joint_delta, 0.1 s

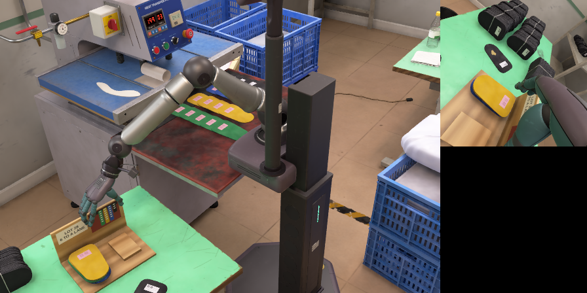R joints -67 50 -3 75 39 24 -54, 280 620 190, 1 0 -100, 2 100 0, 96, tips 15 -18 120, 21 109 123, 4 112 123, -13 112 118, -28 110 98. Torso joints 723. Base. Camera -865 1188 1296, 58 -57 -58, -72 -69 -5

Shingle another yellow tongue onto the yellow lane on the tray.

R455594471391498501559500t500500500i500504497m500500500r500500500l500500500 B500500500
